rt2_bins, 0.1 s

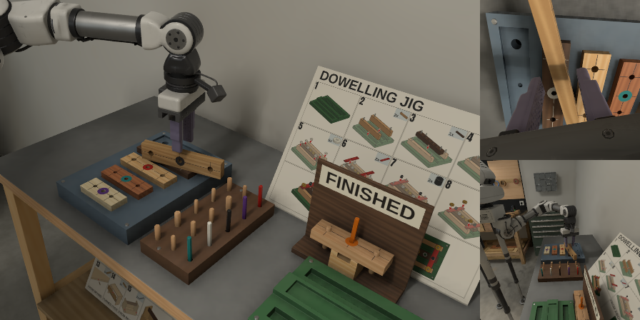R 687 -153 88, -1 1 -100, -98 -18 1, 38. Base. Camera 44 -669 571, 73 43 -54, 53 -84 5

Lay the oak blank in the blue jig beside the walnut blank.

0 128 129 128 128 128 129 168 128 128 128
